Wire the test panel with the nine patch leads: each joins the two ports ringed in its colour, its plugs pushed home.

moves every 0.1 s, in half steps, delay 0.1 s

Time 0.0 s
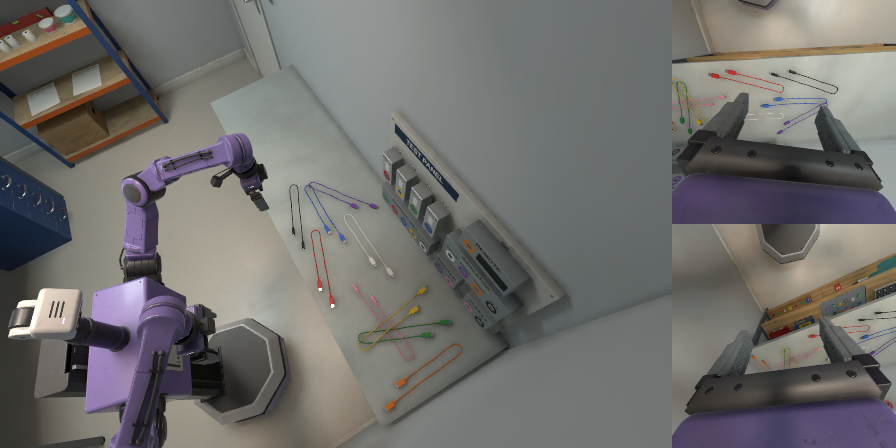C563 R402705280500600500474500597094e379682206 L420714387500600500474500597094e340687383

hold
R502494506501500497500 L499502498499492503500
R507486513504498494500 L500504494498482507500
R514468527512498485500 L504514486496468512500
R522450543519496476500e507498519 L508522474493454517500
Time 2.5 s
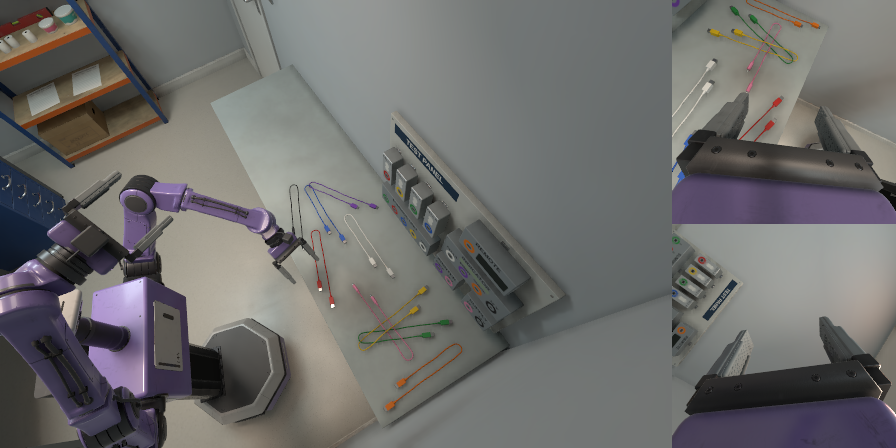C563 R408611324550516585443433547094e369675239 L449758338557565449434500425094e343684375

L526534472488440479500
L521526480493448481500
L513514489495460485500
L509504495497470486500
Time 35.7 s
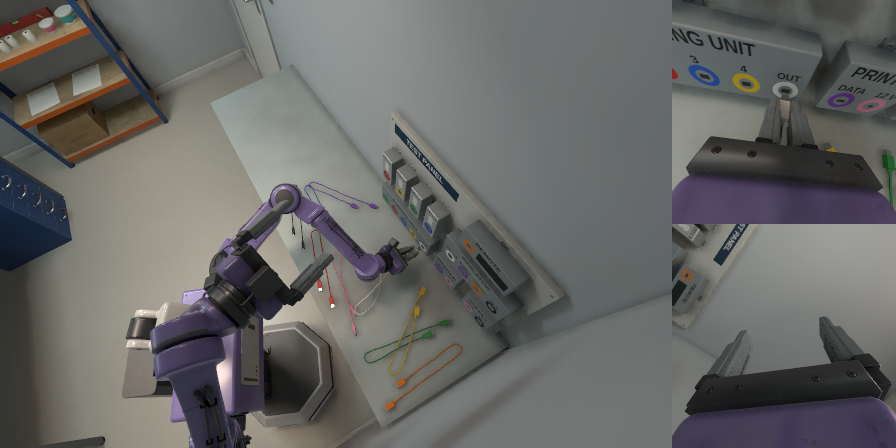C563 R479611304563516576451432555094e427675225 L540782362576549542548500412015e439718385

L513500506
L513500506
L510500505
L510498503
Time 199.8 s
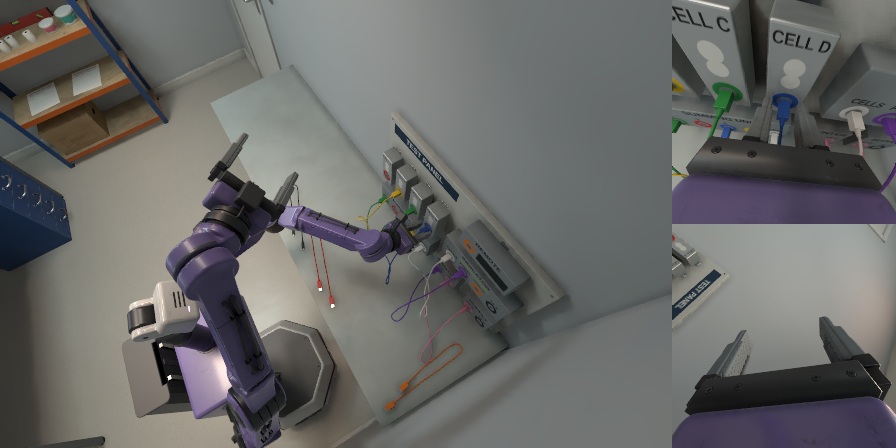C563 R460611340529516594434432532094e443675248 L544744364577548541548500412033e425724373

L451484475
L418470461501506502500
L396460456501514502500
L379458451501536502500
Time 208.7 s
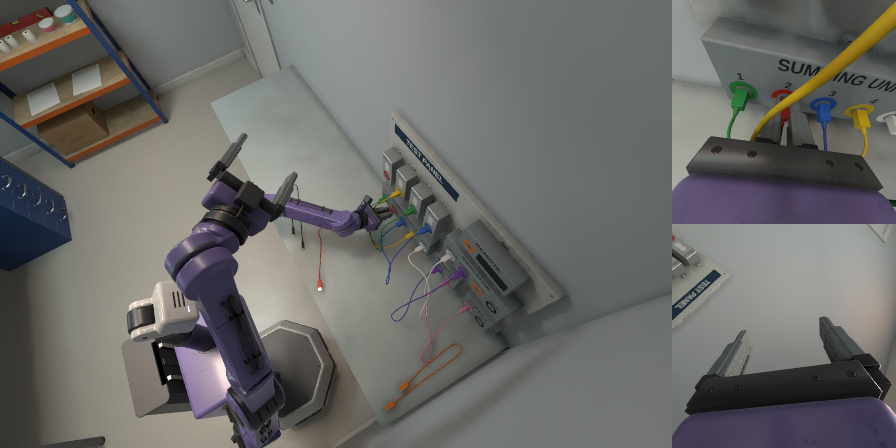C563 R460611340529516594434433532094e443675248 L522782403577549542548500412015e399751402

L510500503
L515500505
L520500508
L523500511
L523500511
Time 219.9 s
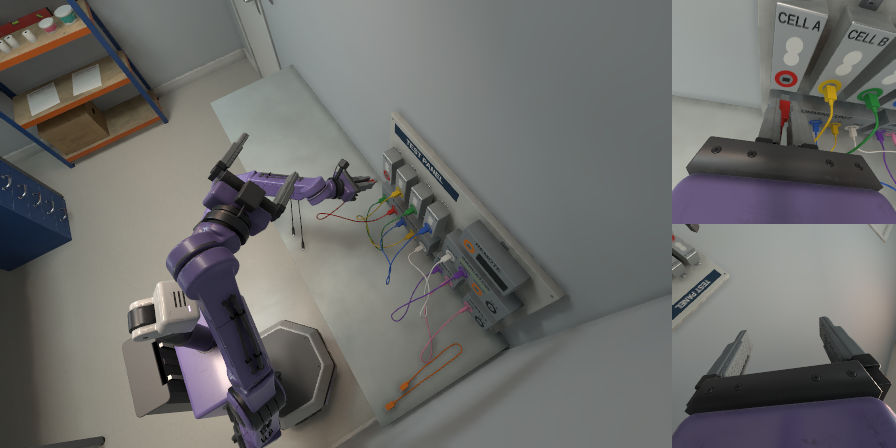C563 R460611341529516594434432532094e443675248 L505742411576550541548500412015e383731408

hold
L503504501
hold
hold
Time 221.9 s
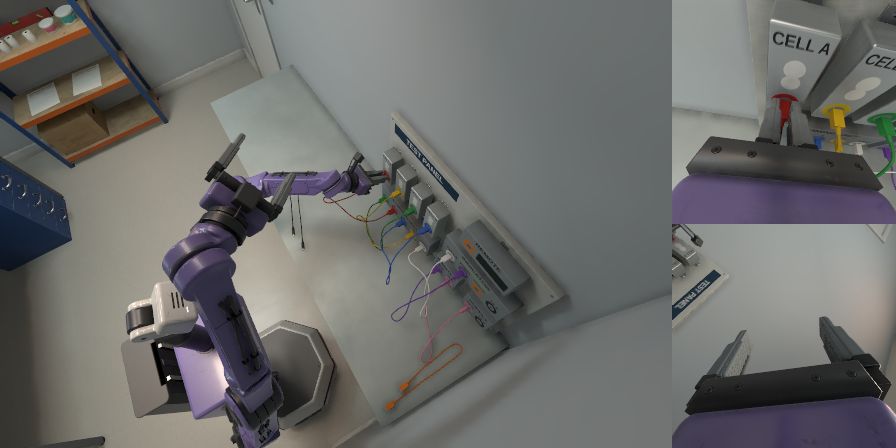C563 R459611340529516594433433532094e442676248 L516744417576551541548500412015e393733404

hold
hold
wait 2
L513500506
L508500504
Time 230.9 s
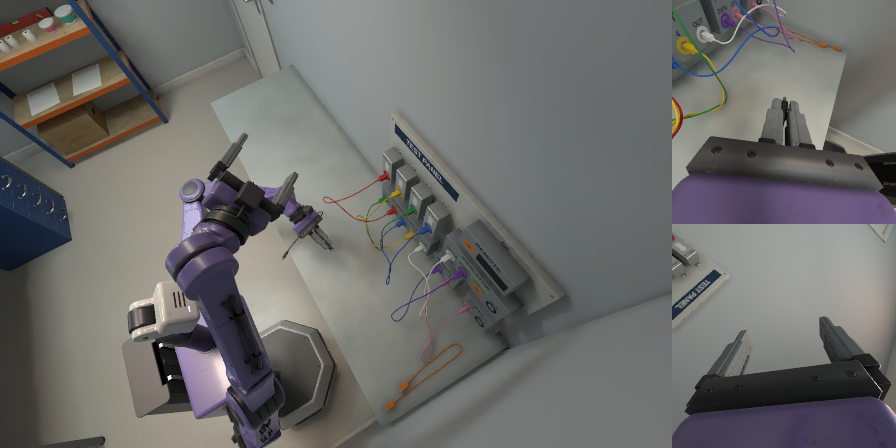C563 R460611340529516594434432532094e442676248 L467763362565551444435500424011e349740410

L514494493
L505498496500492500500
hold
hold
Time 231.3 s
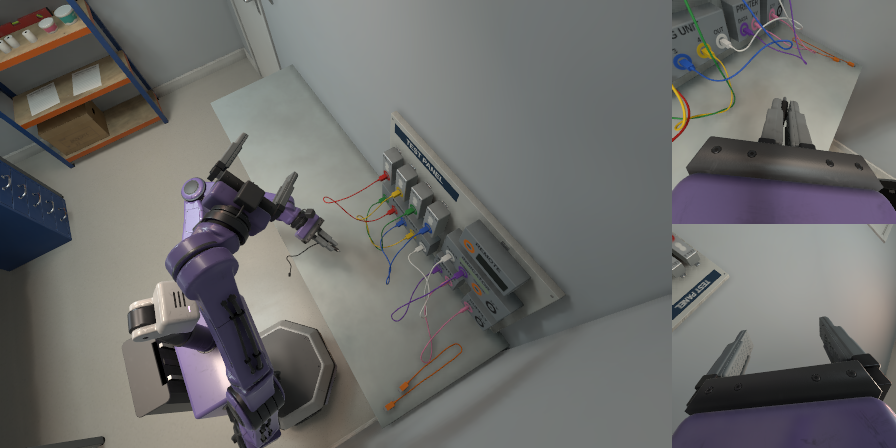C563 R460611341529516594434432532094e442676248 L471761360572550452444500417011e351739410

R501500497
hold
hold
hold
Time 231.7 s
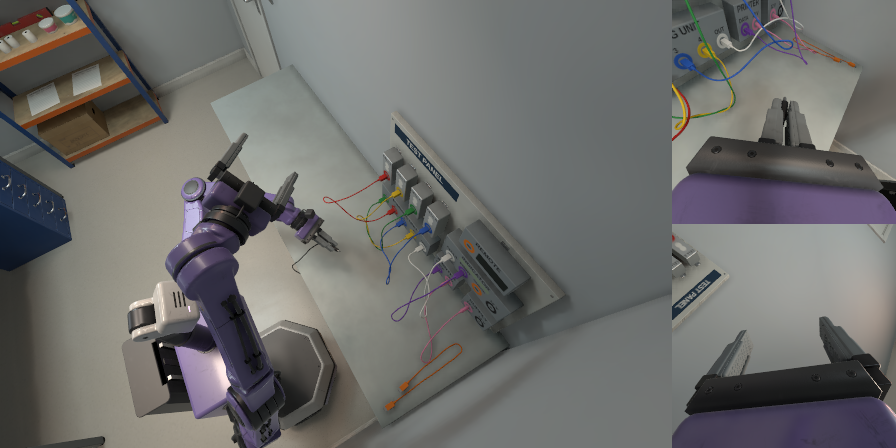C563 R460611340529516594434432532094e443676248 L471761360572550452445500417011e351739410

hold
B500500496
B500500486
R500500500 B500500473
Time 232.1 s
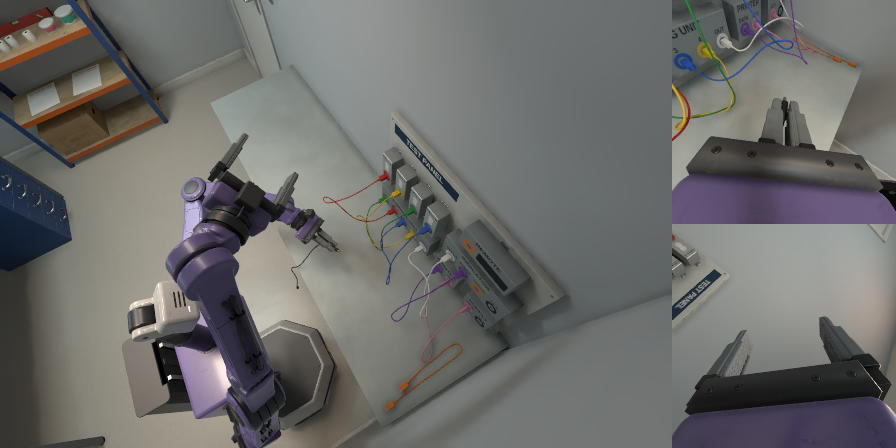C563 R461611340530516594434432532094e443676248 L471761360572550452445500417011e351739410

B500500461
L503500497 B500500451
R502498495 B500500442
B500500433
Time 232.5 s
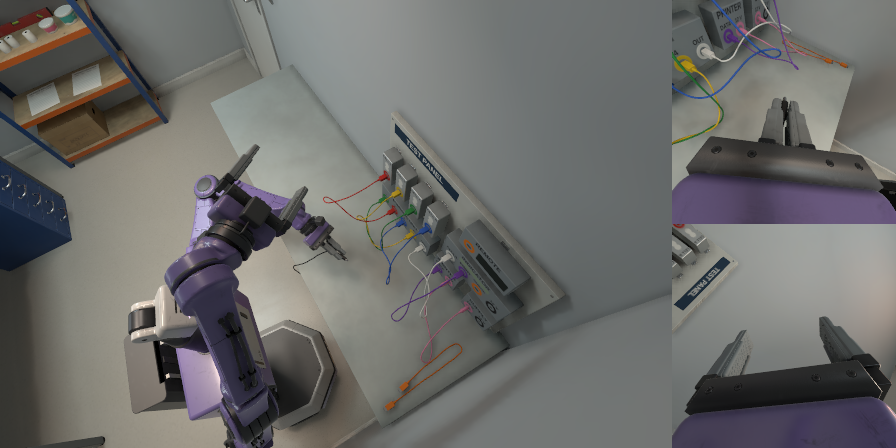C563 R467611332539516591437432539094e439676241 L479761350567550445436500423011e365739412

L501500497 B500500427
B500500422
B500500420
R499500498 B500500420
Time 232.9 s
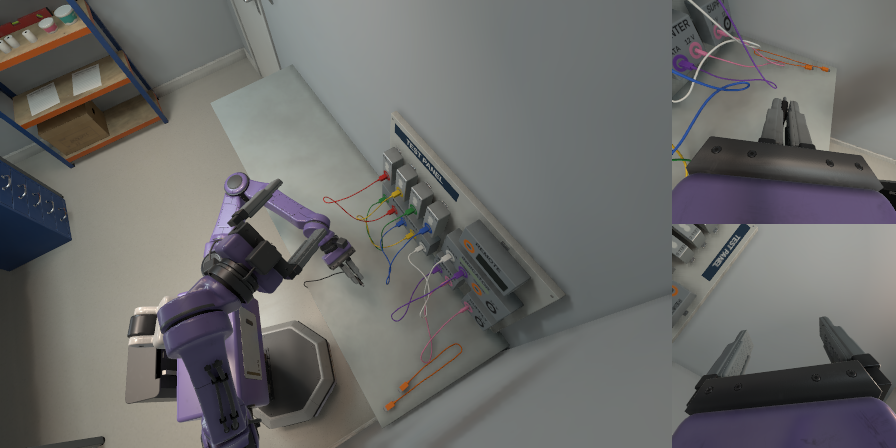C563 R476611312557516581447432551094e431676229 L492761327554550432422500438011e394739411

B500500422
B500500425
B500500430
B500500437
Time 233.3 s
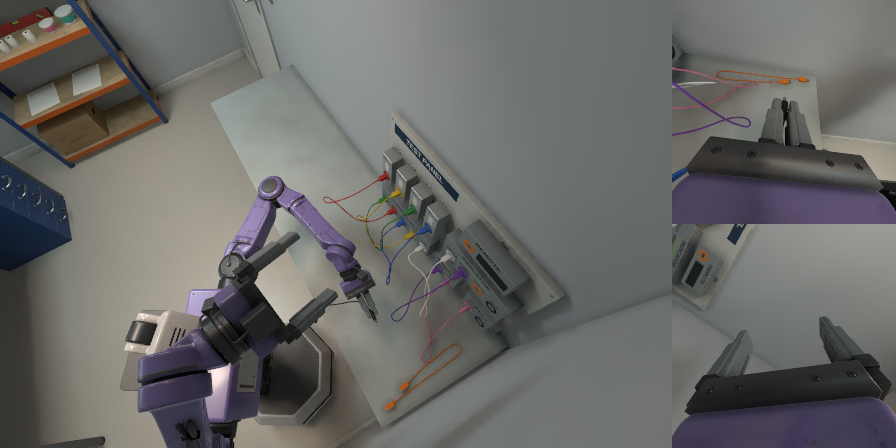C563 R482611288574516566460432562094e419676218 L501761299537551422410500457011e425739404

B500500446
R499500503 B500500457
L499498503 B500500469
B500500481
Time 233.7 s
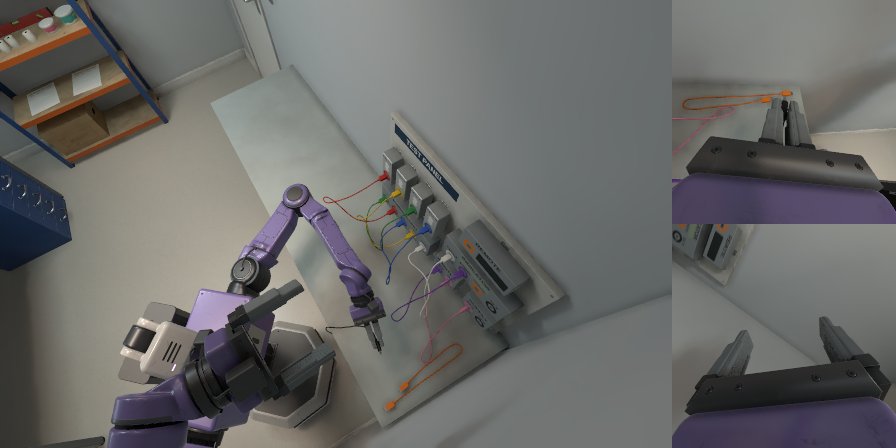C563 R483611271583516553470432567094e409676212 L503761278524551417404500472011e445739395

R499500504 L499498504
hold
hold
hold
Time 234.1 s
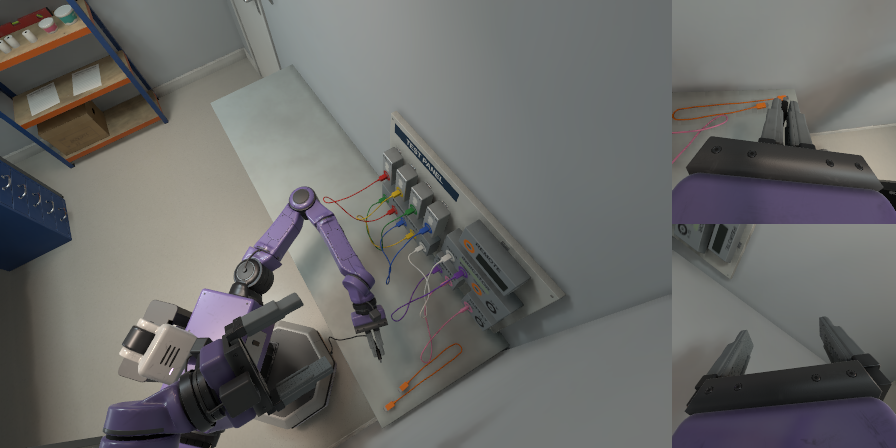C563 R482611267585516550473432568094e407676211 L503761275521551416403500476011e449739393

L500500500
hold
R500500500
hold
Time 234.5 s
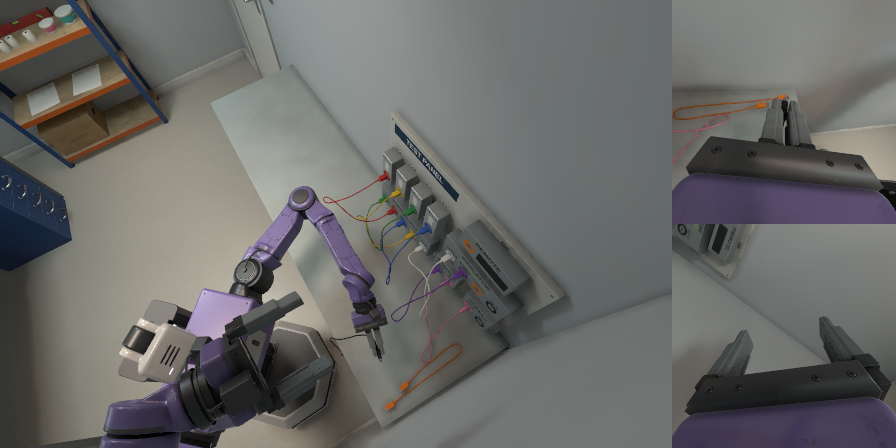C563 R482611268585516550473432568094e407676212 L503761275521550416403500476011e448739393

hold
hold
hold
hold
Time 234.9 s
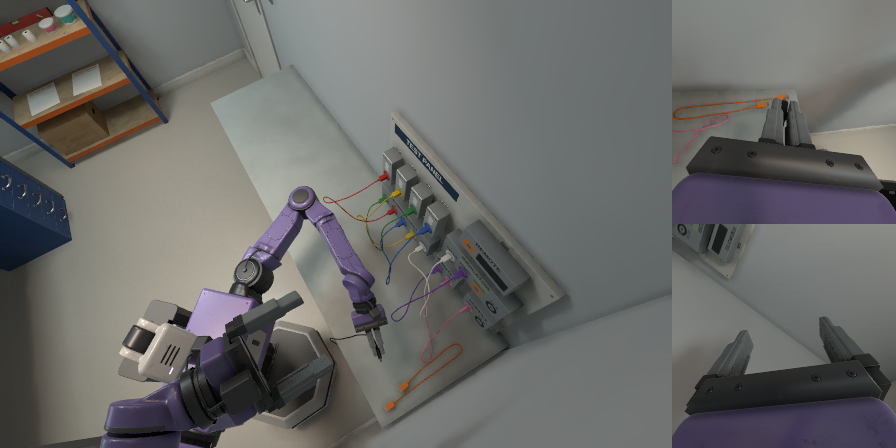C563 R482611268585516550473432568094e407676212 L503761275521550416403500476011e448739393

hold
hold
hold
hold
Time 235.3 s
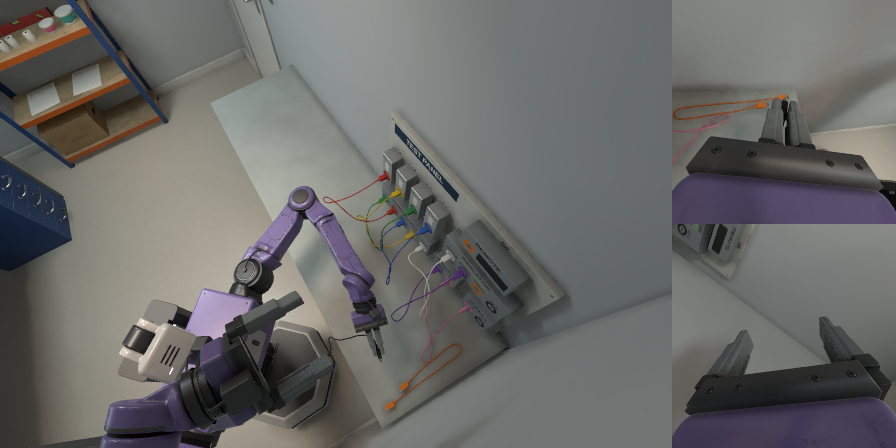C563 R482611268585516550473432568094e407676212 L503761275521550416403500476011e448739393

hold
hold
hold
hold
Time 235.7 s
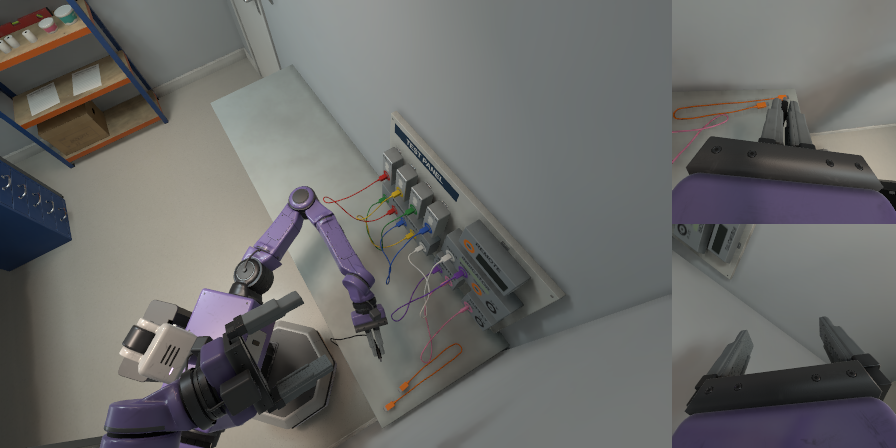C563 R482611268585516550473432568094e407676212 L503761275521550416403500476011e448739393

hold
hold
hold
hold
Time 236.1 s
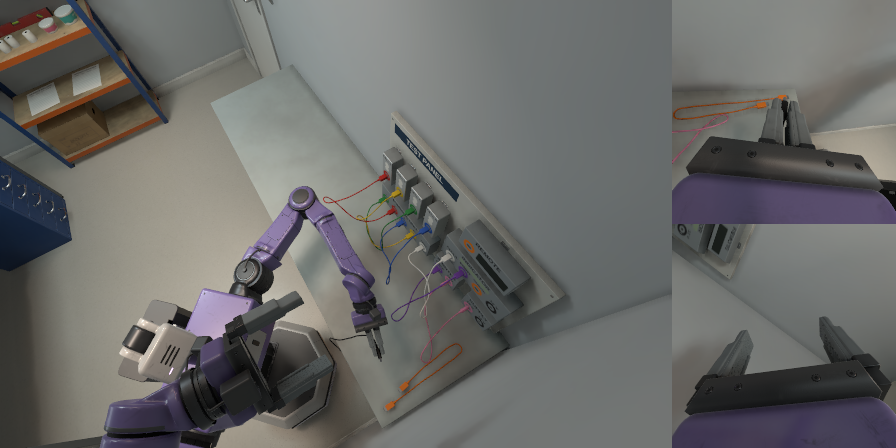C563 R482611268585516550473432568094e407676212 L503761275521550416403500476011e448739393

hold
hold
hold
hold
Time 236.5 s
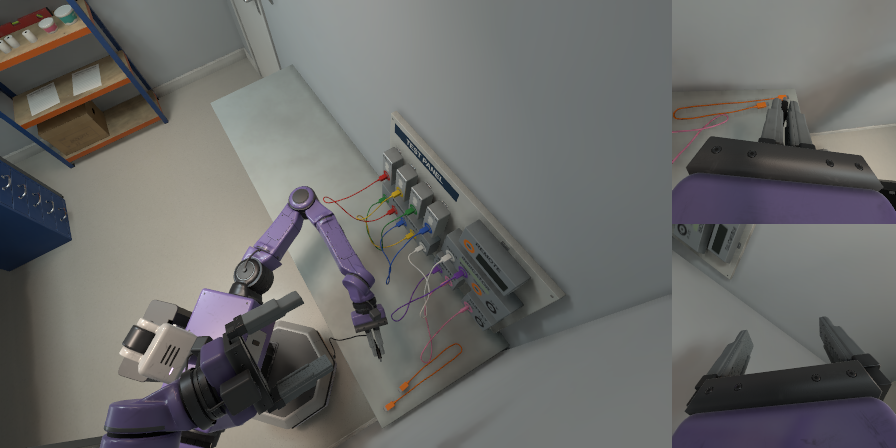C563 R482611268585516550473432568094e407676212 L503761275521550416403500476011e448739393

hold
hold
hold
hold
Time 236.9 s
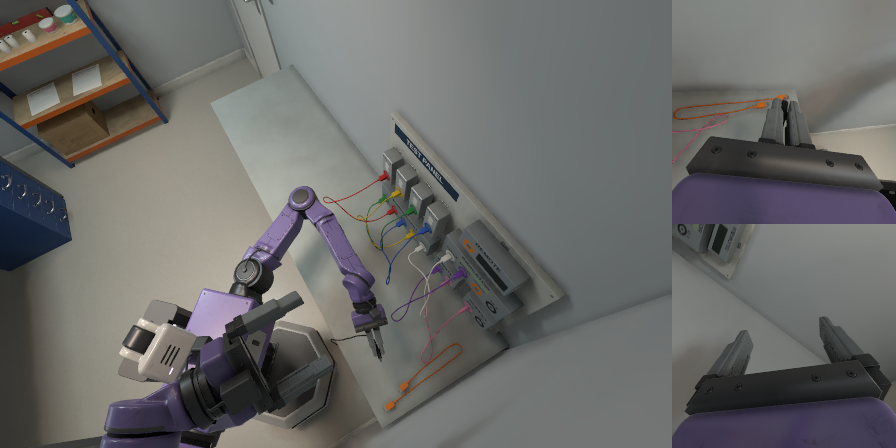C563 R482611268585516550473432568094e407676212 L503761275521550416403500476011e448739393

hold
hold
hold
hold
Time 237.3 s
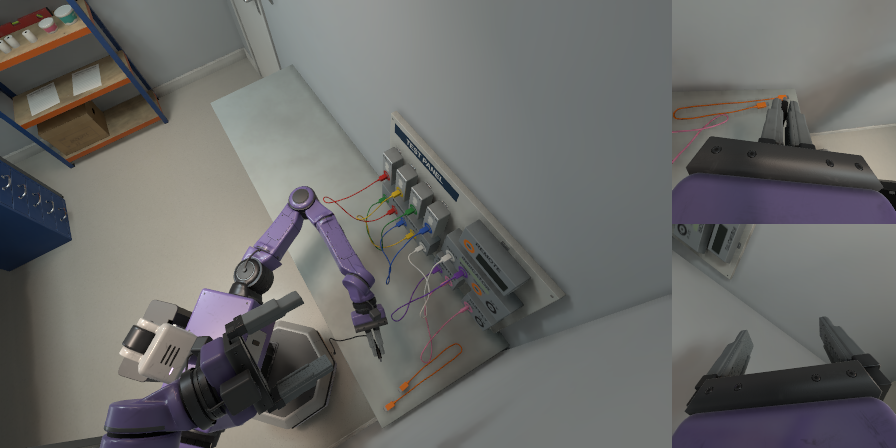C563 R482611268585516550473432568094e407676212 L503761275521550416403500476011e448739393

hold
hold
hold
hold
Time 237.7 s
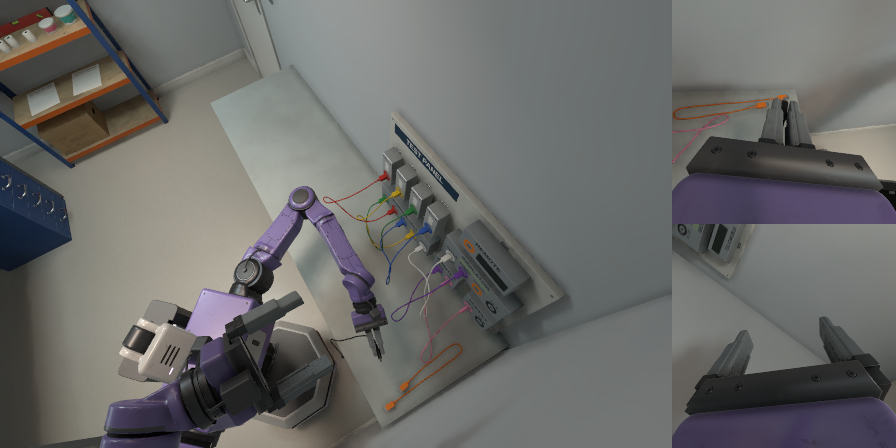C563 R482611268585516550473432568094e407676212 L503761275521550416403500476011e448739393

hold
hold
hold
hold
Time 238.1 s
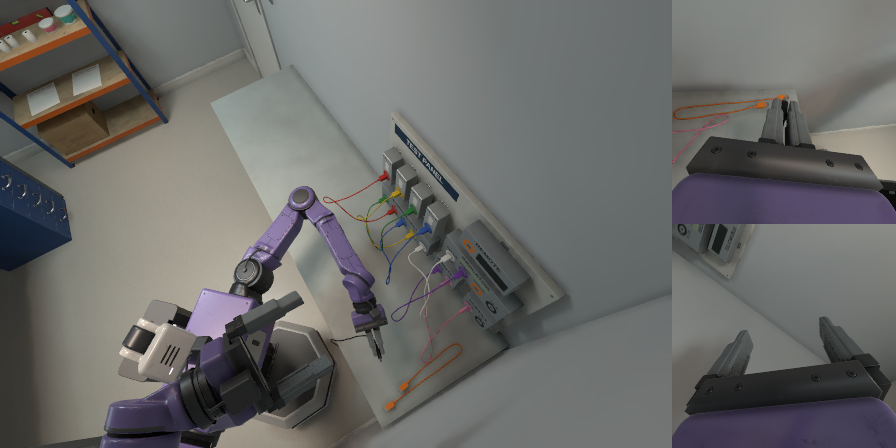C563 R482611268585516550473432568094e407676212 L503761275521550416403500476011e448739393

hold
hold
hold
hold
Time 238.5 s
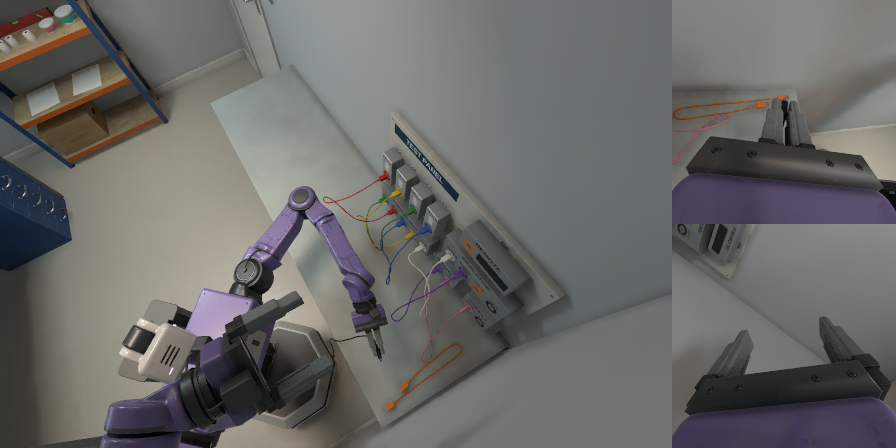C563 R482611268585516550473432568094e407676212 L503761275521550416403500476011e448739393

hold
hold
hold
hold
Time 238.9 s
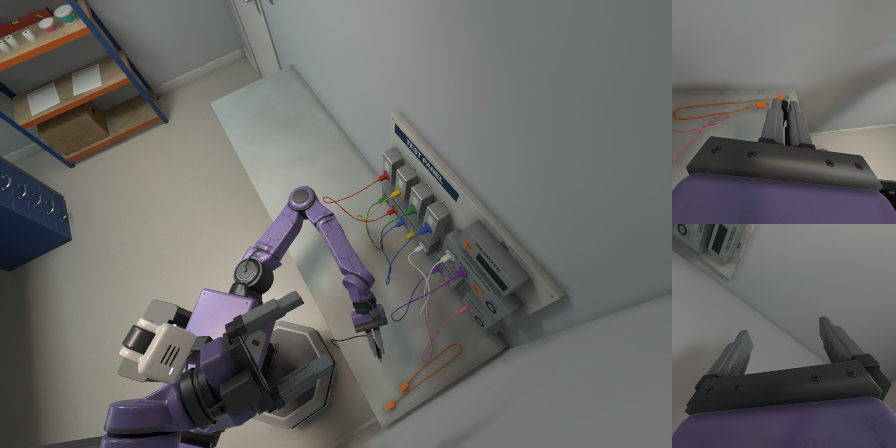C563 R482611268585516550473432568094e407676212 L503761275521550416403500476011e448739393

hold
hold
hold
hold
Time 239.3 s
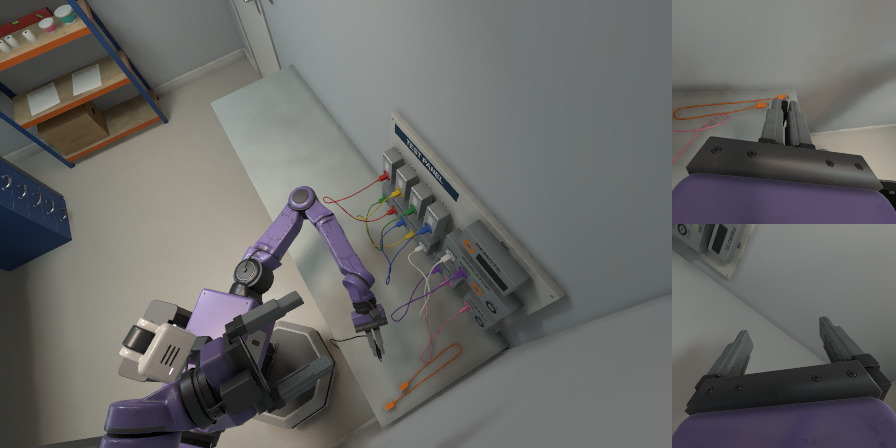C563 R482611268585516550473432568094e407676212 L503761275521550416403500476011e448739393

hold
hold
hold
hold
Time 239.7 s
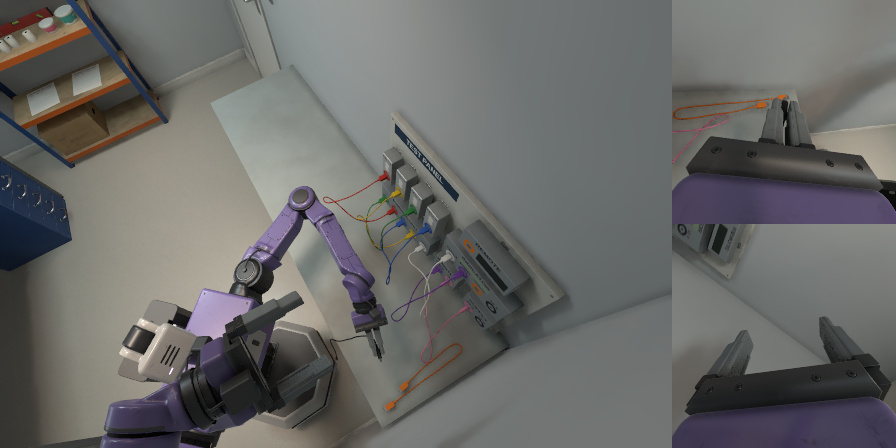C563 R482611268585516550473432568094e407676212 L503761275521550416403500476011e448739393

hold
hold
L498496501
L492476503
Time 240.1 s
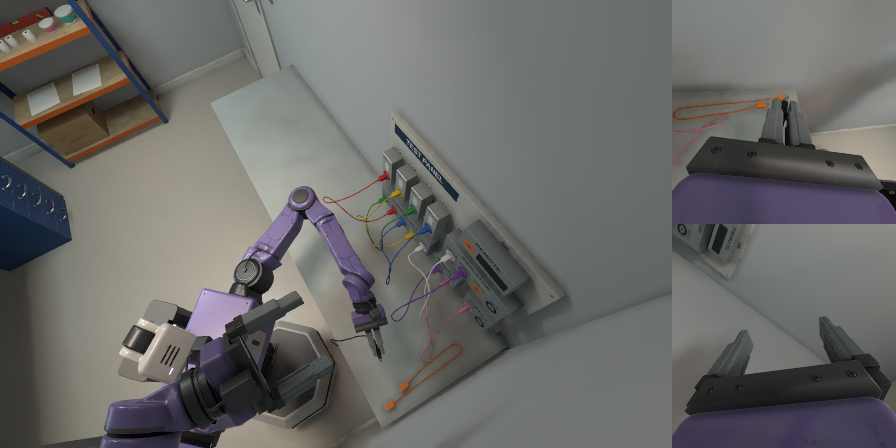C563 R482611268585516550473432568094e407676212 L503761275521550416403500476011e448739393

L483450506
L474420509500498500500
L464398513500496500500
L459382516500496500500
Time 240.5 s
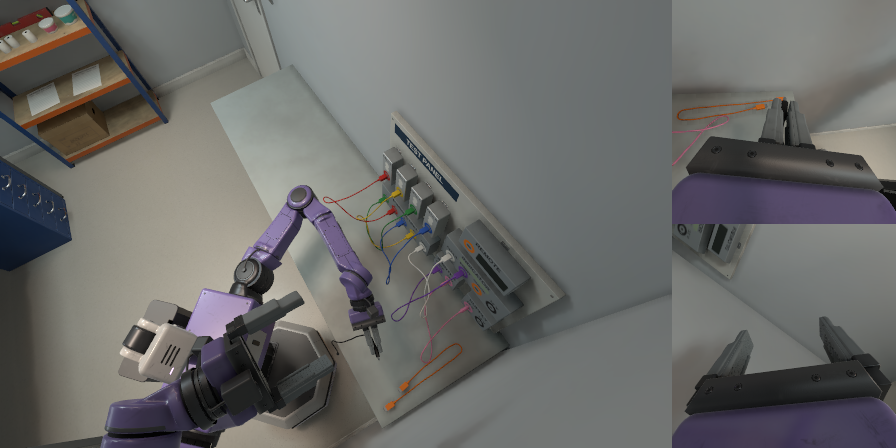C563 R482611268585516550473432568094e407676212 L501754276521550416403500475011e447738394

L456374520500494500500
L457372522500494500500
L457372523500494500500
L458372525500494500500
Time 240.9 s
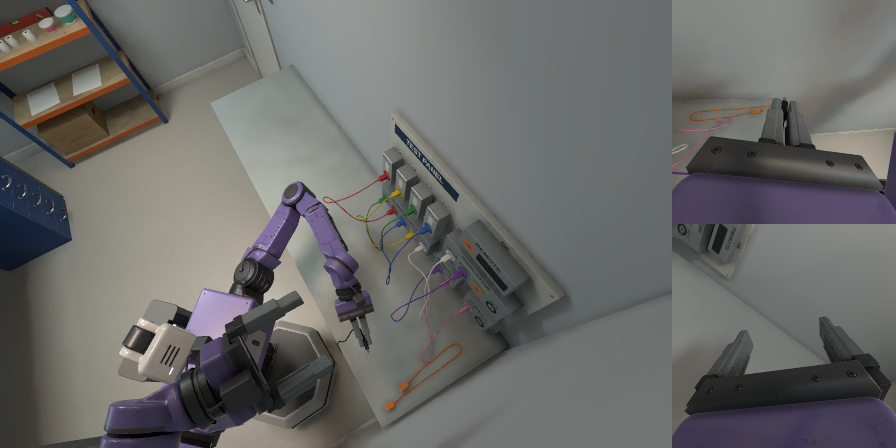C563 R482611268585516550473432568094e407676212 L494733279525551417404500472011e444734395

L461372527500492500500
L462372530500490500500
L465372533500490500500
L469372538498490501500
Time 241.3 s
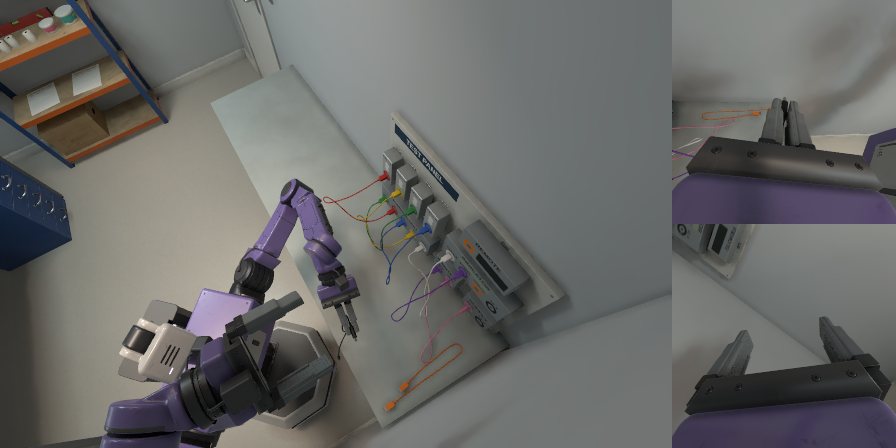C563 R482611268585516550473432568094e407676212 L487711284528551419406500467011e444729394

L474372541498488501500
L484372546500488500500
L494374549500486500500e512448473
L508378552499488498500
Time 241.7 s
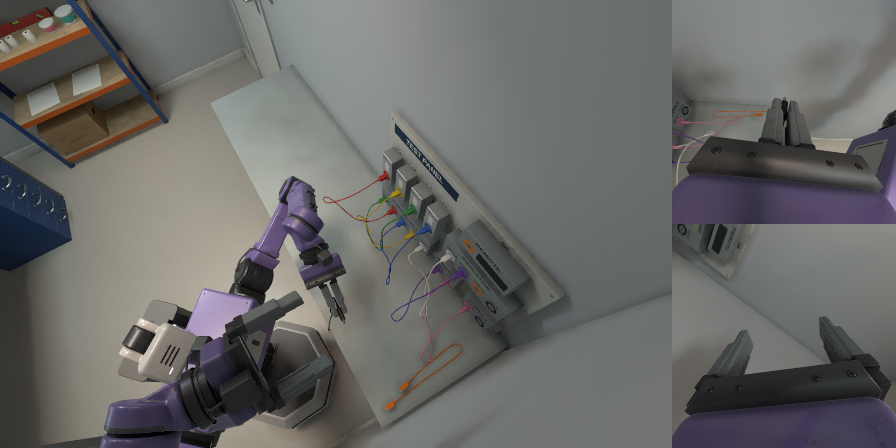C563 R482611268585516550473432568094e407676212 L482689291534550420408500461011e444721391

L521386554499488498500
L535404551499490498500
L543426544500490500500
L541450532
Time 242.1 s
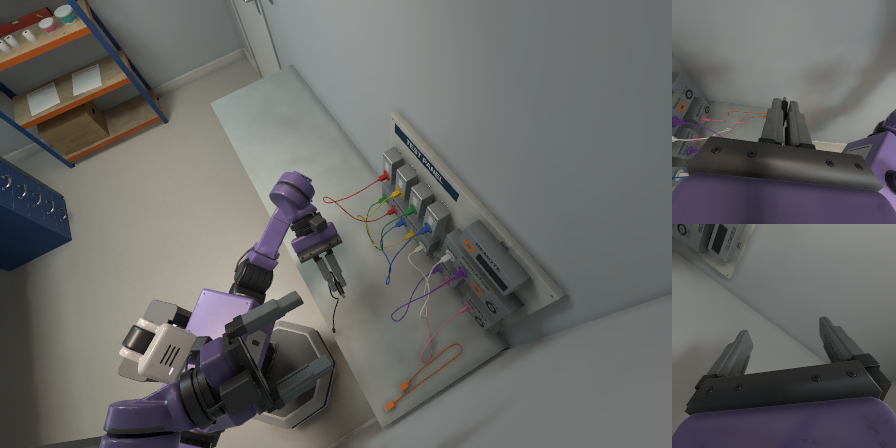C563 R482611268585516550473432568094e407676211 L485669300539550423411500455011e446712386

L533468522
L519484512
hold
L503498501
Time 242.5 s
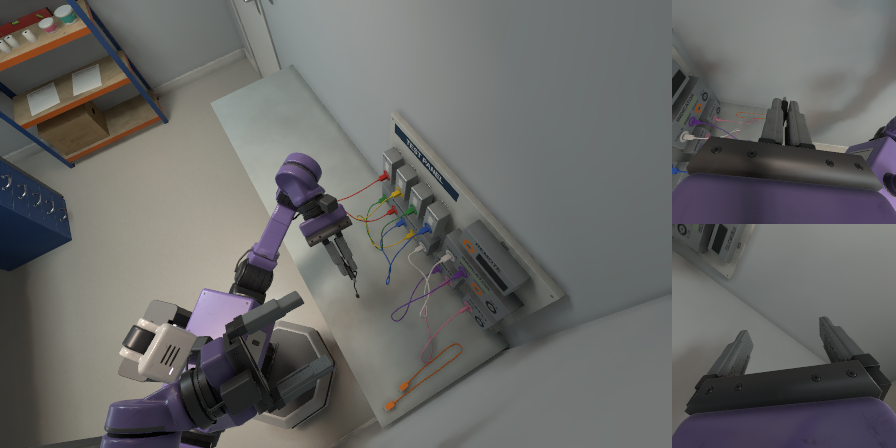C563 R482611268585516550473432568094e407676211 L491662305541550424412500452011e447708383

hold
hold
hold
hold
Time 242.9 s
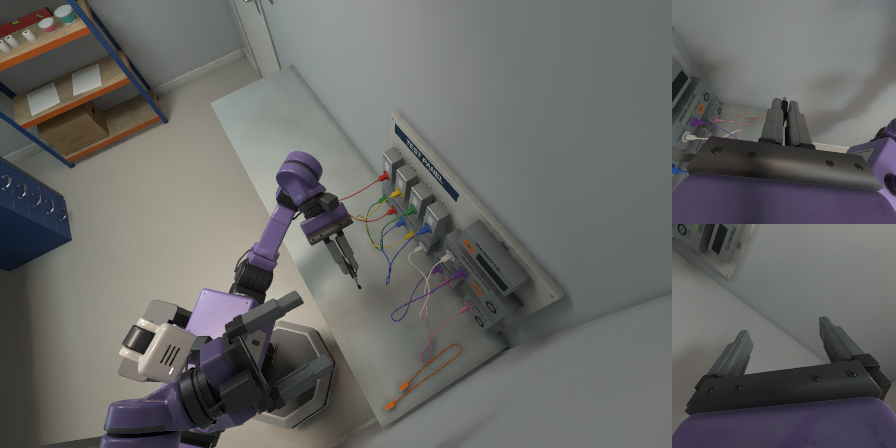C563 R482611268585516550473432568094e407676212 L491662305541550424412500452011e447707383

hold
hold
hold
hold
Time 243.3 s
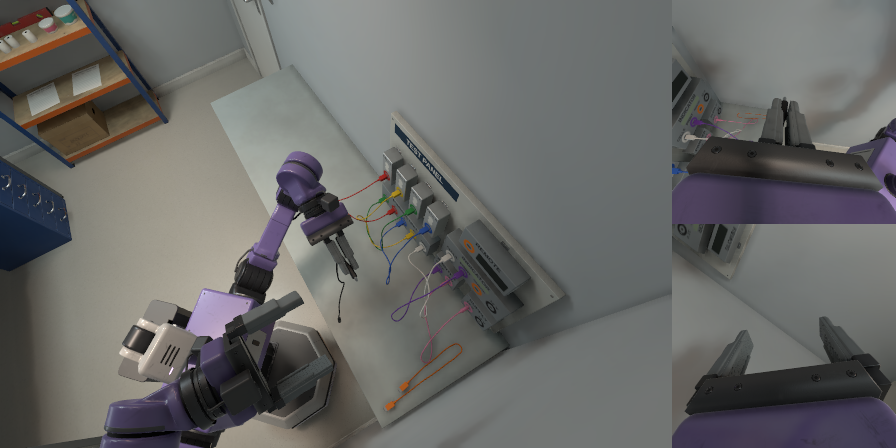C563 R482611268585516550473432568094e407676212 L491662305541550424412500452011e447707383

hold
hold
hold
hold
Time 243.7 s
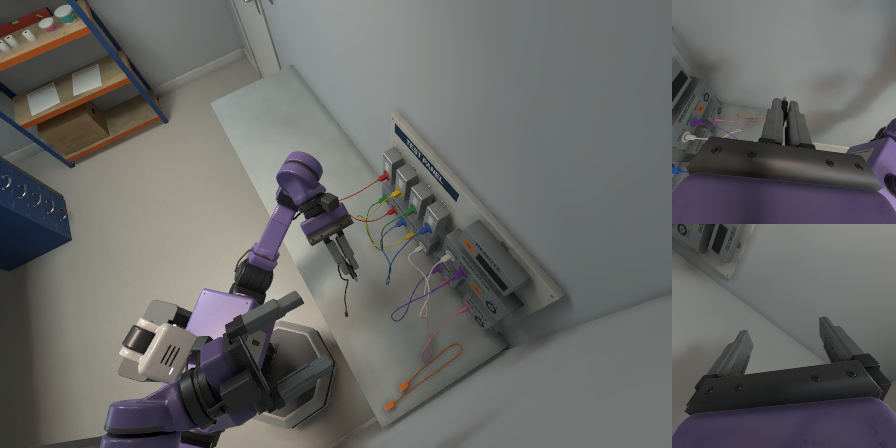C563 R482611268585516550473432568094e407676212 L491662305541550424412500452011e447707383

hold
hold
hold
hold
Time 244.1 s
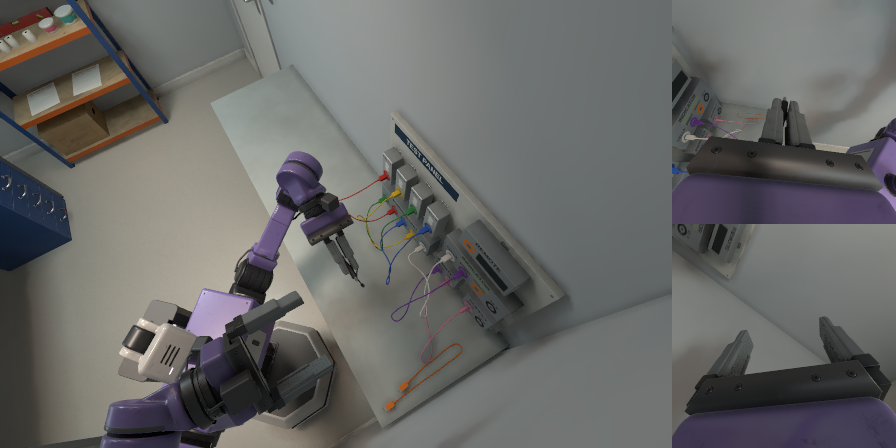C563 R482611268585516550473432568094e407676212 L491662305541550424412500452011e447707383

hold
hold
hold
hold
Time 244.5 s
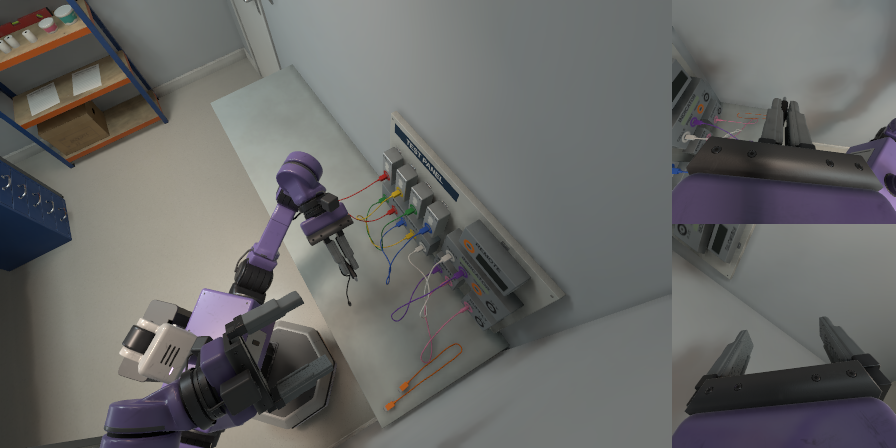C563 R482611268585516550473432568094e407676212 L491662305541550424412500452011e447707383

hold
hold
hold
hold
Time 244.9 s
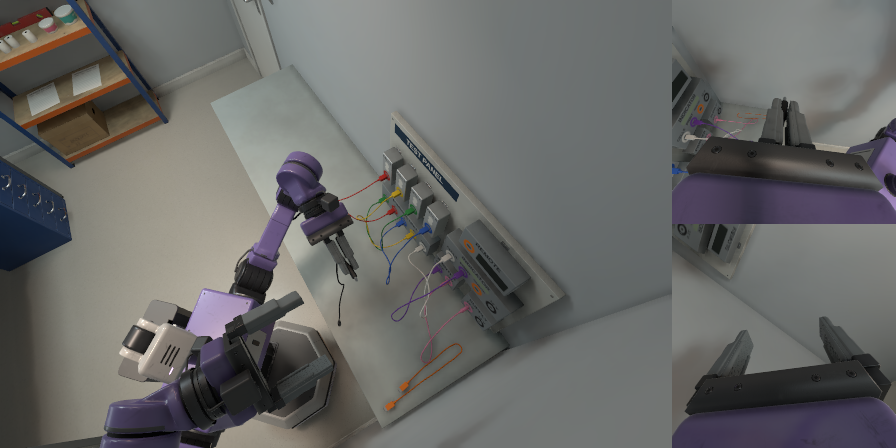C563 R482611268585516550473432568094e407676212 L491662305541550424412500452011e447707383

hold
hold
hold
hold
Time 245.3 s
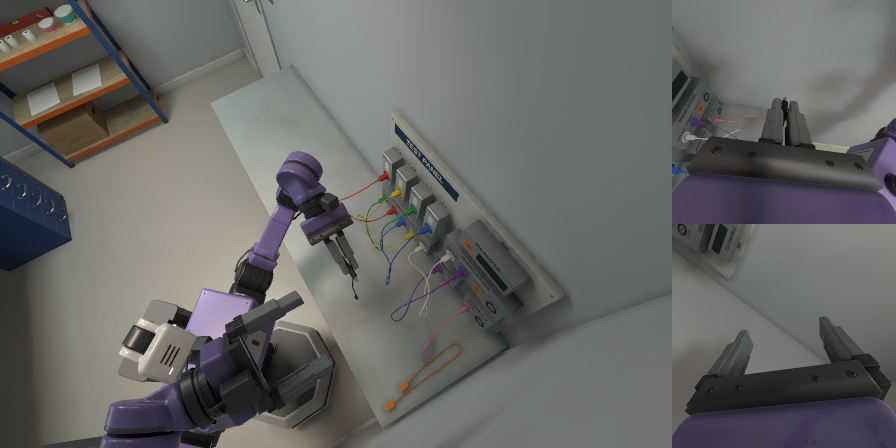C563 R482611268585516550473432568094e407676212 L491662305541550424412500452011e447707383

hold
hold
hold
hold
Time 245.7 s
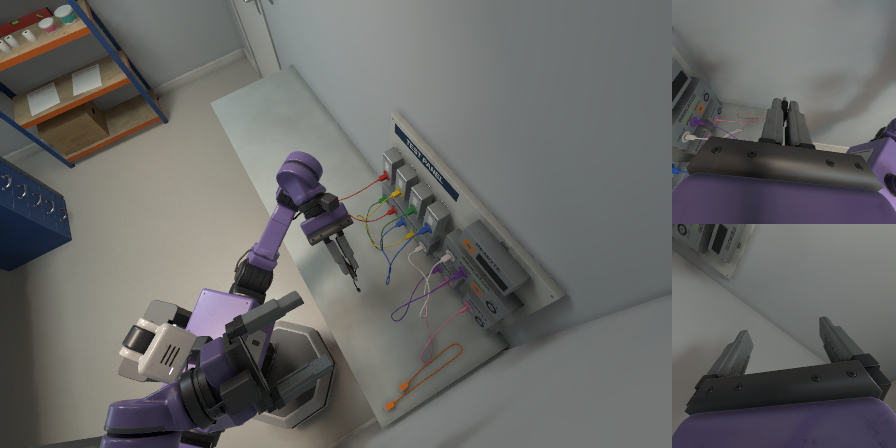C563 R482611268585516550473432568094e407676212 L491662305541550424412500452011e447707383

hold
hold
hold
hold
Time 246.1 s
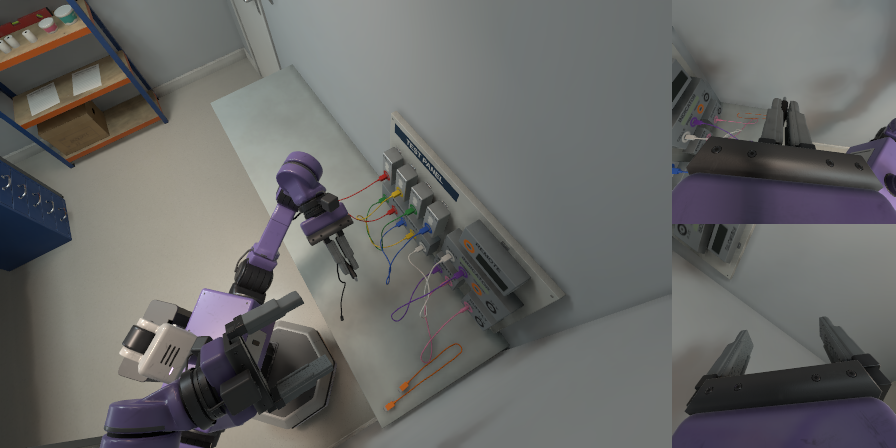C563 R482611268585516550473432568094e407676212 L491662305541550424412500452011e447707383

hold
hold
hold
hold
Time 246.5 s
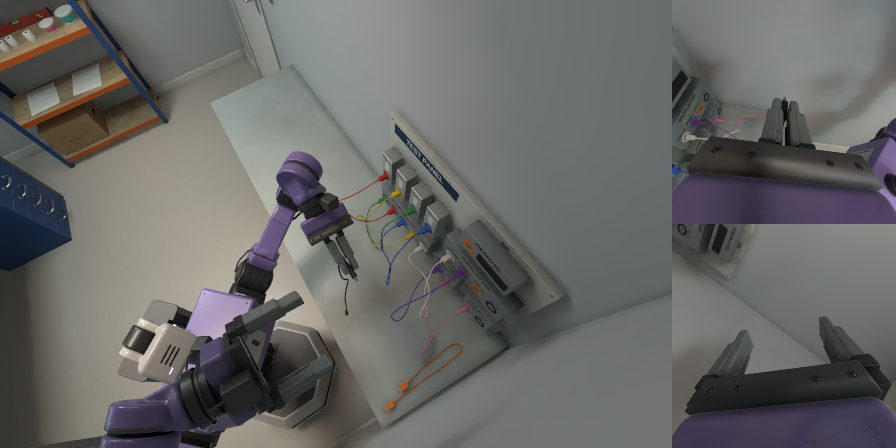C563 R482611268585516550473432568094e407676212 L491662305541550424412500452011e447707383

hold
hold
hold
hold
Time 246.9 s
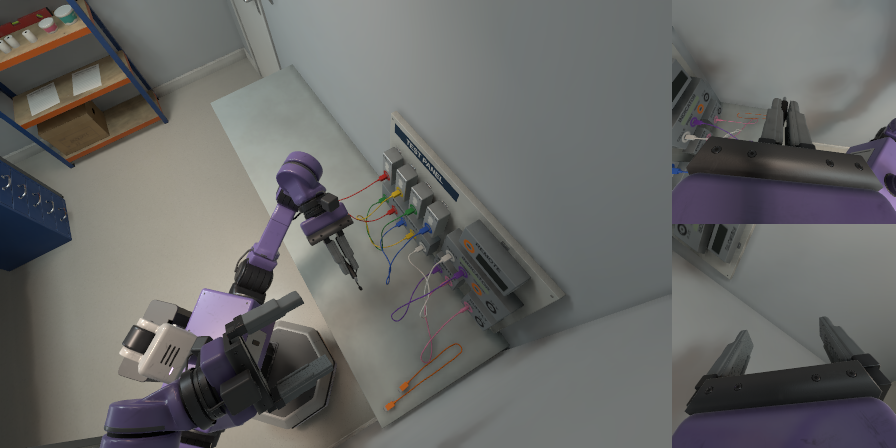C563 R482611268585516550473432568094e407676212 L491662305541550424412500452011e447707383

hold
L508518487
L517538471
L530564453
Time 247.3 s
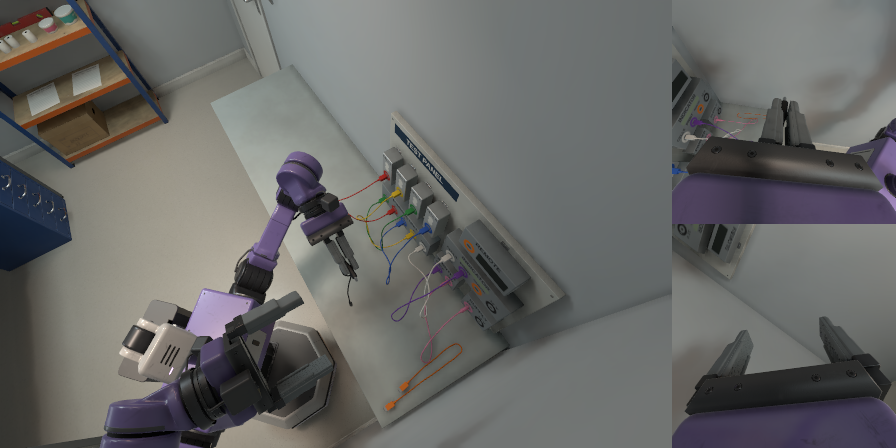C563 R482611268585516550473432568094e407676212 L491663305541550424412500452011e447708383

L539582442
L545596434500498500500
L546602433
L549606434500490500500
